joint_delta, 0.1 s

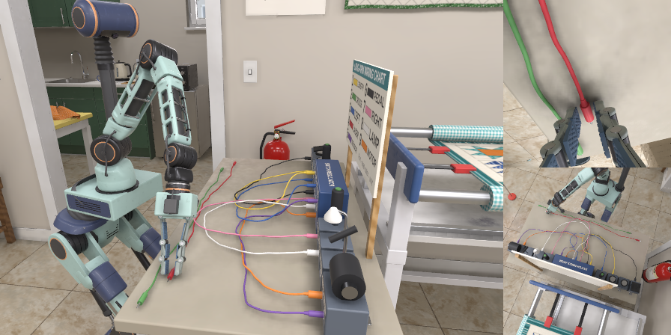R joints -20 31 -47 120 -5 18 59, 458 -272 24, 15 -48 -86, 96 29 1, 21. Torso joints 233. Base. Camera 918 -838 548, -37 86 -35, 92 39 0

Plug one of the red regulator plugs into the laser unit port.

R500500500500500500500479 B500500500
